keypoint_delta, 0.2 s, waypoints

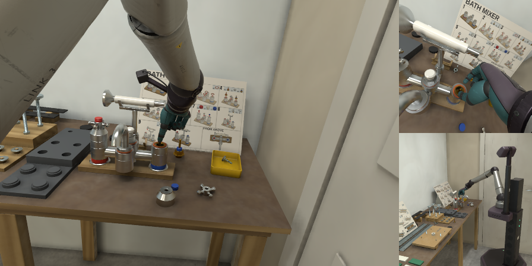R -77 280 664, -26 96 6, 7 -4 100, 13, tips 15 27 125, 15 67 126, 7 44 74, -10 40 66, -22 39 60. Base. Camera 407, 4 36 93, 99 -12 0

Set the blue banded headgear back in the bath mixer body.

R527486552497500481492499505t500492500i500508500m500500499r500500499l500500500
